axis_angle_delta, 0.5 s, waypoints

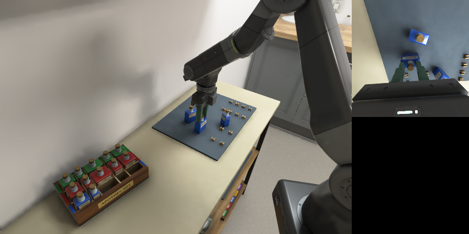R 428 -371 81, 0 0 -100, -45 -89 0, 30. Base. Camera 432 375 638, 10 -79 -61, -99 -16 4

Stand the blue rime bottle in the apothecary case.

position: 0.0 0.0 0.4; rotation: 0.02 0.19 0.98 0.8; gripper: 0.0
base: 0.0 0.0 0.0
